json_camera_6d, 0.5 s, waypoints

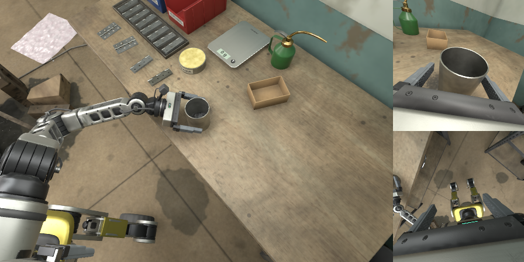R -166 227 310, 8 42 90, -9 90 -42, 110. L 12 -56 805, 98 17 14, -10 90 -42, 110. Camera 1606, -8 -42 -90
{"right": {"position": [-0.166, 0.227, 0.310], "rotation": [0.992, 0.051, -0.114, -0.094, 0.905, -0.416], "gripper": 0.110}, "left": {"position": [0.012, -0.056, 0.805], "rotation": [0.196, -0.398, -0.897, -0.096, 0.902, -0.421], "gripper": 0.110}}

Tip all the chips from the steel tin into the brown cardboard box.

{"right": {"position": [-0.166, 0.227, 0.310], "rotation": [0.992, 0.051, -0.113, -0.094, 0.905, -0.416], "gripper": 0.110}, "left": {"position": [0.015, -0.055, 0.806], "rotation": [0.197, -0.398, -0.896, -0.095, 0.902, -0.421], "gripper": 0.070}}
